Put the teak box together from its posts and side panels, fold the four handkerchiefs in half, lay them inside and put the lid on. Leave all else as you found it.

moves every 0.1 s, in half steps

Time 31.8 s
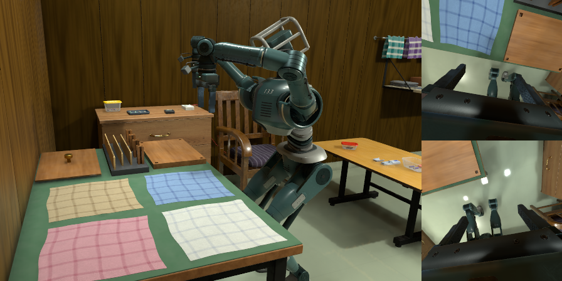C515 R486551673500600500466500594110e507510743 L496557561500600499465501594110e568515547

hold
B501501500
B504505500
B508510500
B512515500
B516519500
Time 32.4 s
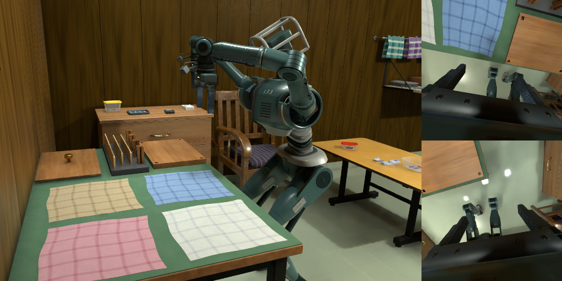C515 R484551668500600500466500594110e505510739 L495557557500600499465501594110e567515543

B519523500
B522527500
B524530499
B526532499
B528534500
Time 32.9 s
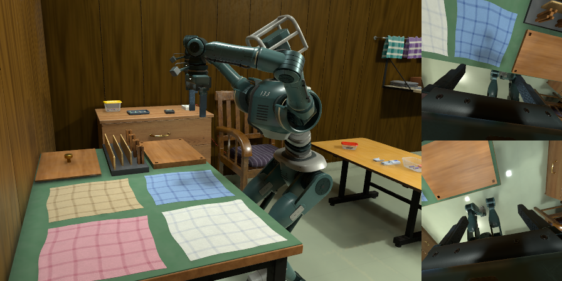C515 R479551652500600500466500594110e499510721 L489557541500600499466501594110e560515525

B530536500
B530537500
B531538500
B530537500
B529535499
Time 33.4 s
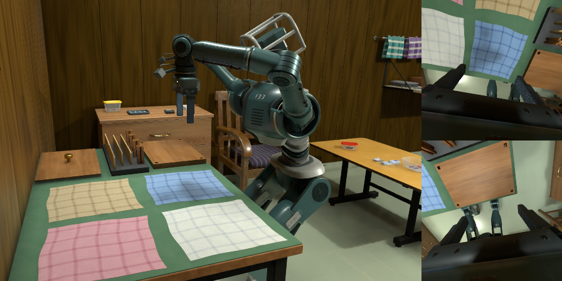C515 R470551628500600500466500594110e490510696 L480557517500600500466501594110e552515500

B528534499
B527532500
B524530500
B521527500
B518523500
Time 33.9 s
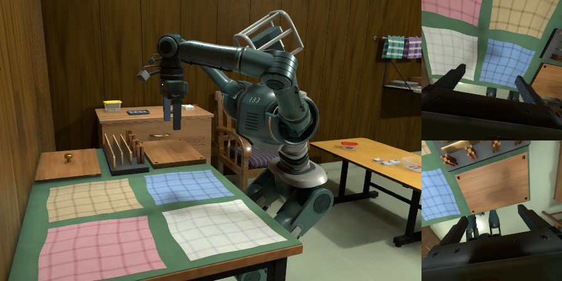C515 R462551605500600500466500594110e483510676 L472557494500600500466500594110e544515479

B516518500
B512514500
B508509500
B504505500
hold
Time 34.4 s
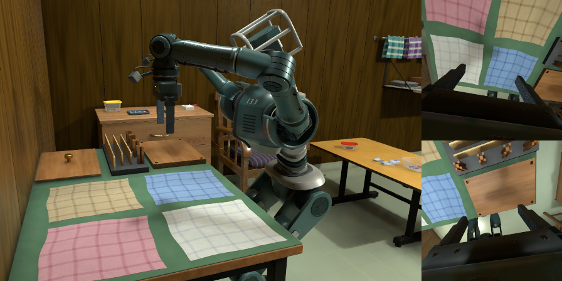C515 R459551596500600500466500594110e480510667 L469557485500600500466500594110e541515471

hold
hold
hold
R499500498500500500497
R496504495
R493510488500500500489
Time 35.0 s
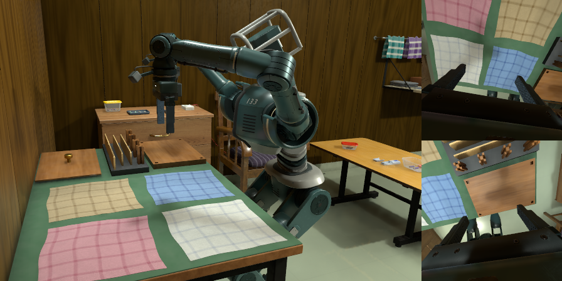C515 R458551596500600500466500594107e479510667 L469557485500600499466501594110e541515471

R484520477
R475530466500498500489
R469536456
R465540451500498500487
R465542451e475506450
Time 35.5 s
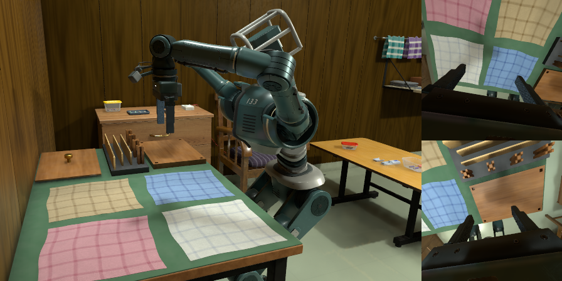C515 R453558588500600500465500594083e474511658 L469557485500600499466501594110e541515471

R464542449500498500486e477508449
R464542449e476512448
R464542449498498501486e477516449
R464542452
R465544451500498500492
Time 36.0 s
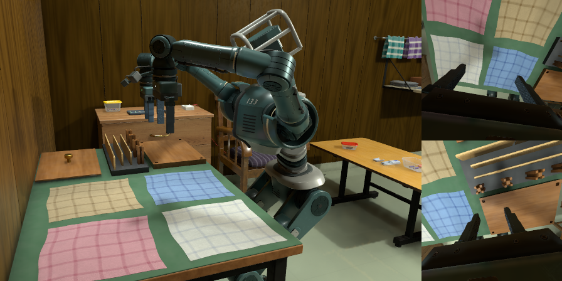C515 R442570573500600500464500593054e467515643 L469557485500600499466501594110e541515471

R470550457
R475556466498500501497
R482556478
R487552484
R491538489e495510484
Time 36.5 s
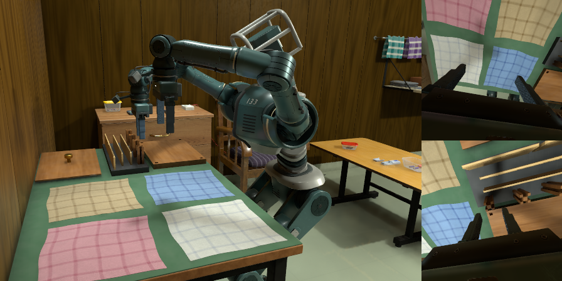C515 R436583565500600500463500593045e462523634 L469557485500600499466501594110e541515471

R495522494e498502488
R499508496e498502494
R499502498500500500500
R500500500
hold
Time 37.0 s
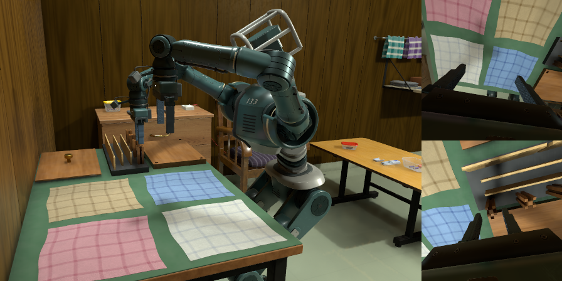C515 R435588563500600500463500593045e462523633 L469557485500600499466501594110e541515471

hold
hold
R500504500
R500510500500500500496
R500520500
R499528498500500500494
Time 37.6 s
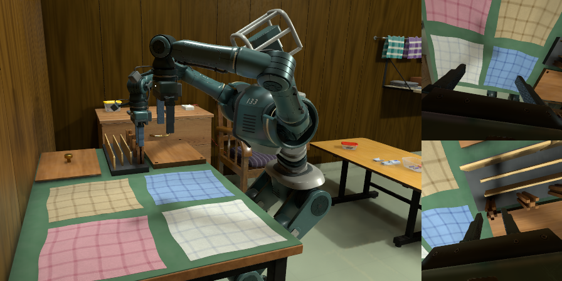C515 R435591563500600500463500593038e461524633 L469557485500600500466501594110e541515471

R499534498
R500536500501500502496
R500536500
R500530500
R500522500
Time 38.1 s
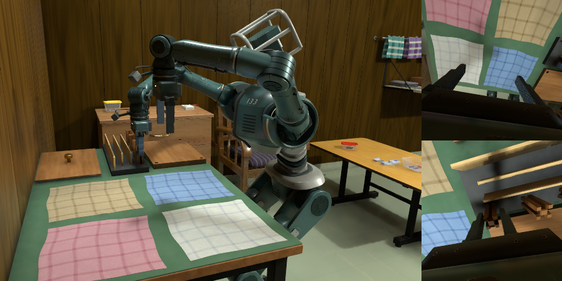C515 R435600563500600500464500593034e460528632 L469557485500600500466501594110e541515471

R500514500
R500506500
hold
hold
R500500500500500500465
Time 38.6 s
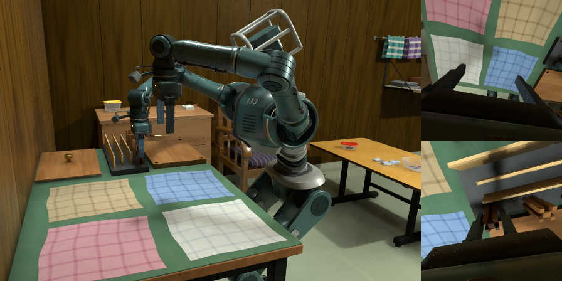C515 R435601563500600500464500593033e459529632 L469557485500600500466501594110e541515471

hold
hold
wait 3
R500496500
R500490500
R500480500
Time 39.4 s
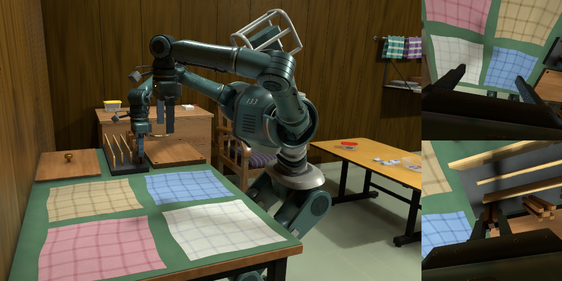C515 R435600563500600500464500593023e459528632 L469557485500600500466501594110e541515471

R500472500
R500460500499498498500
R503456500e511478504
R515462506
R530474509
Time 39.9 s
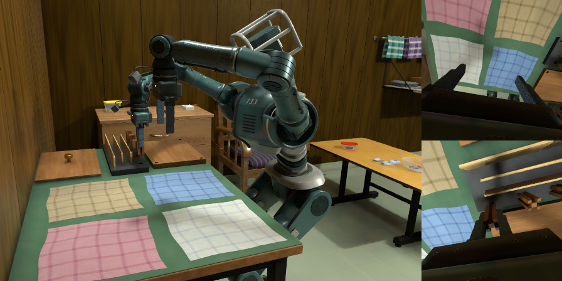C515 R437590563500600500463500593023e461524634 L469557485500600500466501594110e541515471

R543486514
R554496518
R558500520
R558502517
R558500517e513482523
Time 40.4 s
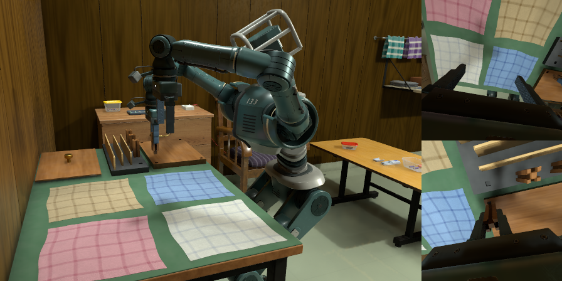C515 R450589568500600500463500593023e464520641 L469557485500600500466501594110e541515471

R556500519e515480521
R556500519e512484521
R556500519e511486520
R556500519e512486518
R556500519e512488518
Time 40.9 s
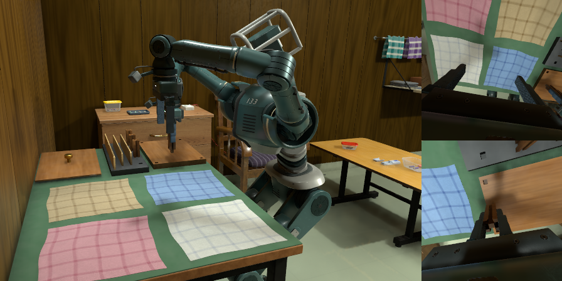C515 R466589574500600500463500593023e468515646 L469557485500600500466501594110e541515471

R558500517e513488516
R558498517e514486514
R556498519e513486513
R558500520e513486513
R556500519e513486510
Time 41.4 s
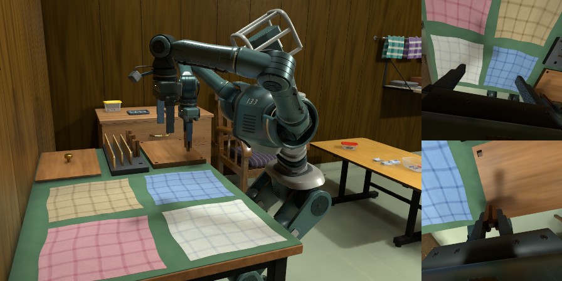C515 R481589579500600500463500593023e471511650 L469557485500600500466501594110e541515471

R556500519e513486507
R548504515e511488504
R540508511499500498500e506492501
R523516507e499498496
R511522504e495502491
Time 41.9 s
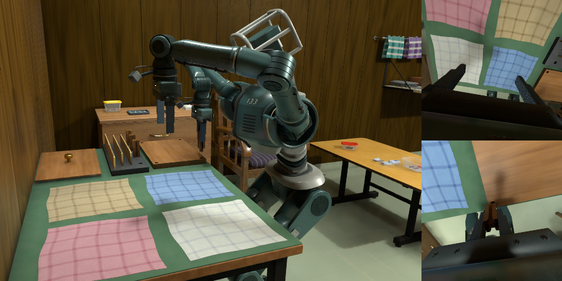C515 R493591583500600500463500593023e473509650 L469556485500600499466501594110e541514471

R503520500e495504491
R500514500
hold
hold
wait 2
R498502501
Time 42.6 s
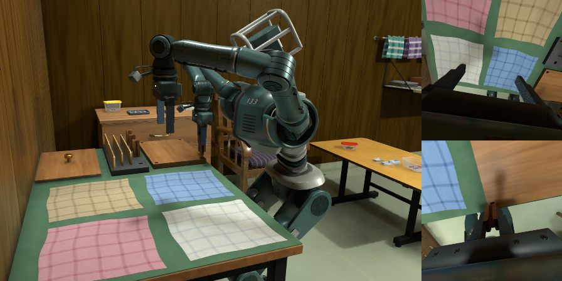C515 R493594583500600500463500593023e473509649 L469557485500600500466501594110e541515471

R498506501
R498510501500502500500
R498510501
R498510501
R498510501
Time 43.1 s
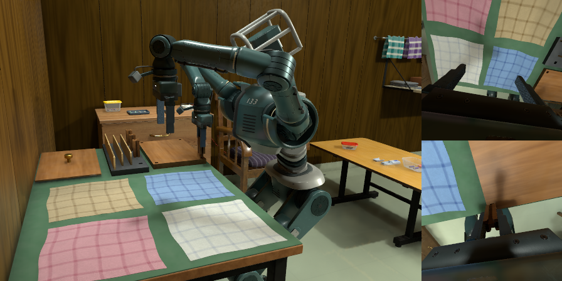C515 R493596583500600500464501593023e472510649 L469557485500600499466501594110e541515471

R500510500
R500510500
R500510500
R500512500500500500500
R502512499
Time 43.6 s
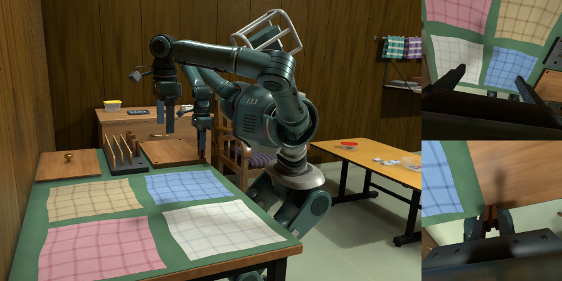C515 R492599584500600500464500593023e471511648 L469557485500600499466501594110e541515471

R502510499
R499510498
R499508498
R500506500
R500504500
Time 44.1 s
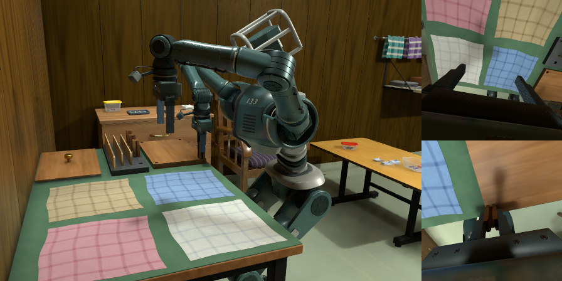C515 R492601584500600500464500593023e470511646 L469557485500600499466501594110e541515471

R500500500500500500500
hold
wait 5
R500504500
R500510500
R500516500
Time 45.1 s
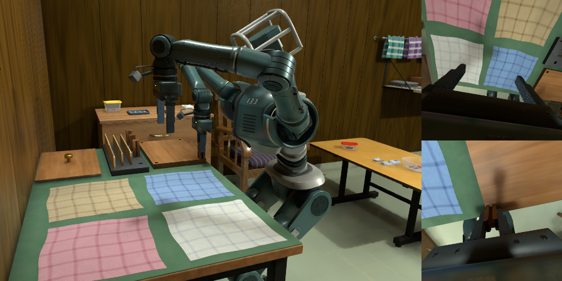C515 R493601584500600500464500593023e470511646 L469556485500600499466501594110e541515471

R500518500
R500520500
R500522500
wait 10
R500518500
hold
R500516500
hold
hold
hold
hold
hold
R500514500
R500512500
R500508500
R500506500
R500502500
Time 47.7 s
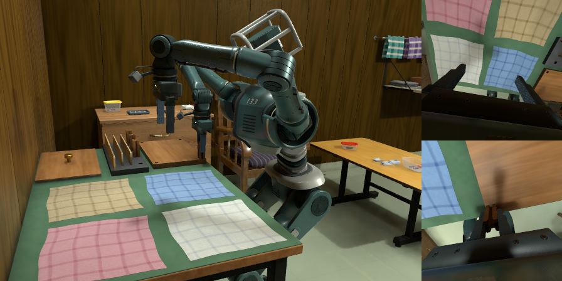C515 R492602584500600500464500593023e470512646 L469557485500600500466501594110e541515471

R500500500
hold
hold
hold
hold
hold
R500500500
R500498500
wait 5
R500502500
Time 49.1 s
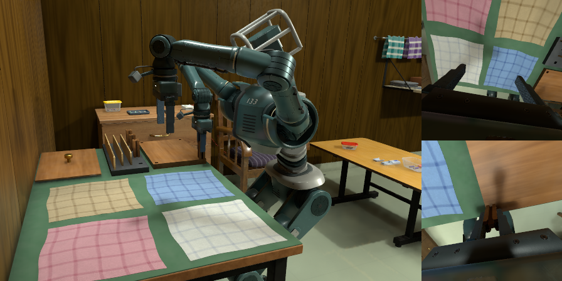C515 R492601584500600500464500593023e470512646 L469557485500600499466501594110e541515471

R500506500
hold
hold
R500504500500500500517
hold
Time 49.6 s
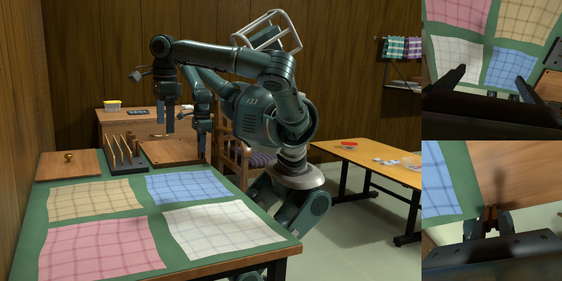C515 R492602583500600500464500593024e470512646 L469557485500600499466501594110e541515471

hold
hold
hold
hold
R500494500
R500488500
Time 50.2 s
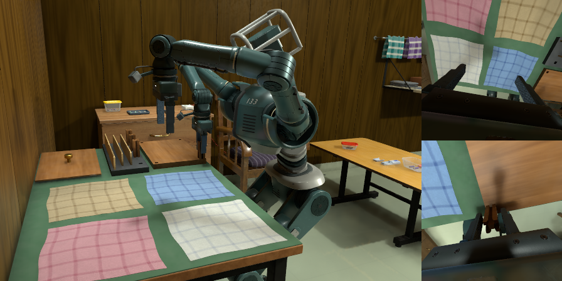C515 R493602584500600500464500593040e470512646 L469557485500600500466501594110e541515471

R500478500
R500468500
R500456500
R498450501499500498500e517486525
R487450500
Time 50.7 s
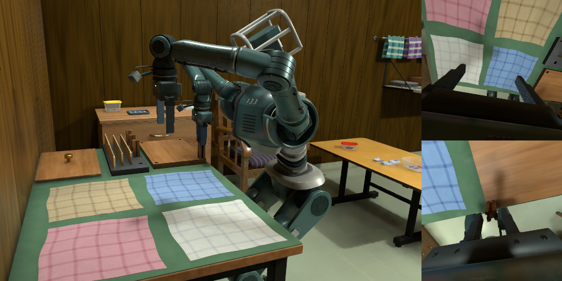C515 R492592584500600500464500593040e473510651 L469557485500600500466501594110e541514471

R474458500
R456478502
R440492502
R432500501
R429502501e491516508
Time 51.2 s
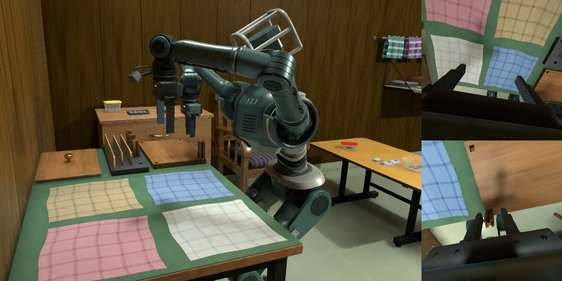C515 R480586584501600499464501593040e471513657 L469557485500600499466501594110e541514471

R432502501
R432500501501500502500
R430500503
R433500503
R433500503e492510496
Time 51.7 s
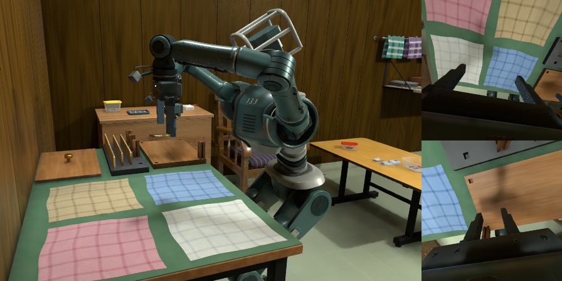C515 R461586584501600500463501593040e468518658 L469557485500600499466501594110e541514471

R432500501
R432498501
R432500501
R432500501
R432500501
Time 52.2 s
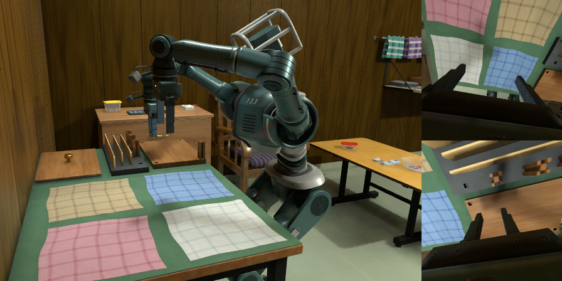C515 R443586584501600500463501593040e465522655 L469557485500600499466501594110e541514471

R432498501e490508478
R436502500
R452516501501500502500
R466534502501500502497
R483546501
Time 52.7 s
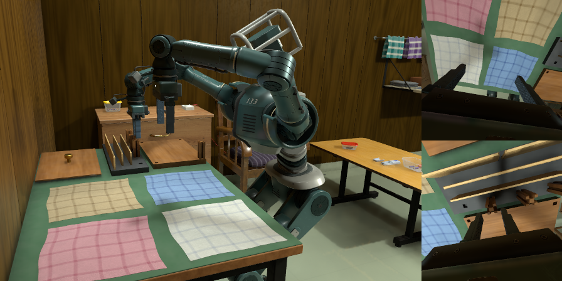C515 R428589584501600500463500593037e462526650 L469557485500600499466501594110e541515471

R494552499
R500548500
R501538502
R501526502
R500514500
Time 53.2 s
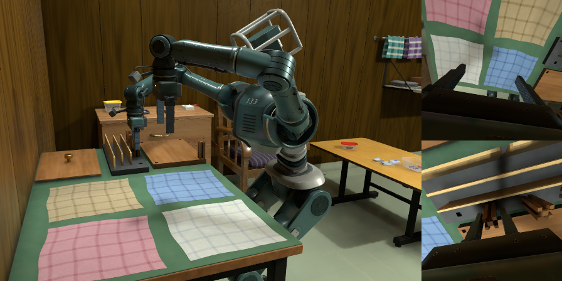C515 R427600584500600500463500593037e460530650 L469557485500600499466501594110e541515471

hold
hold
hold
R500500497500500500489
R499500496
hold
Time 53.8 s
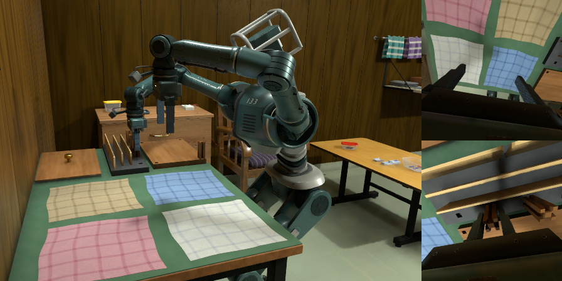C515 R427601584500600500463500593027e460531650 L469557485500600499466501594110e541515471

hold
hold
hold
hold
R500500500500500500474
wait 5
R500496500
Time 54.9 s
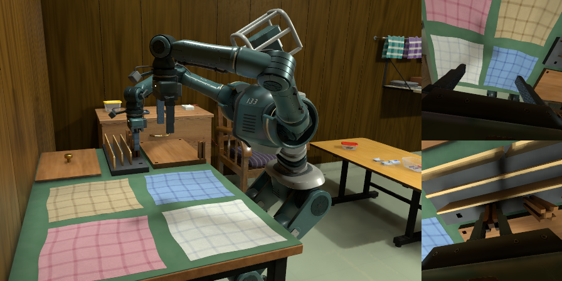C515 R427601583500600500463500593023e459531649 L469557485500600499466501594110e541515471

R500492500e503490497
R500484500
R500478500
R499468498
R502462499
